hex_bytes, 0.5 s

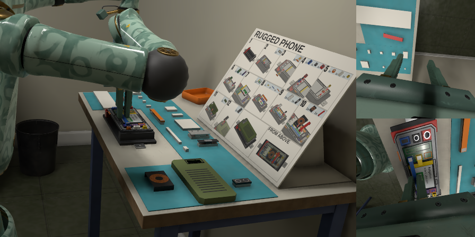R -102 355 1023, 1 100 -1, 93 -1 35, 7. L -140 290 1379, 0 100 0, -23 0 97, 58. Base. Camera 403, 3 33 94, 100 -10 0

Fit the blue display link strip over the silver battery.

8028058AA800800800FFF800800800800800800798800800800
